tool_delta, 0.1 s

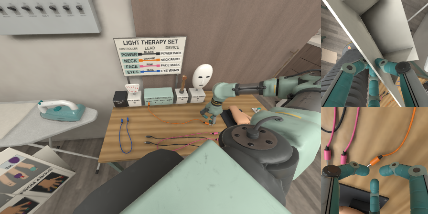R 321 580 410, 6 100 -4, 7 3 100, 22, tips 0 -19 133, 16 9 132, -17 10 133. L -532 316 -60, -3 100 2, -82 -4 57, 0, tips 0 9 145, 5 -4 145, -5 -5 145. Base. Head -35 48. Camera 1483, 0 74 67, 100 0 0

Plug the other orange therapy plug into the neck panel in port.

R505501506500500500497t500502499i497498499m502498498 L500500499500500500529t500476484i473518475m527518475
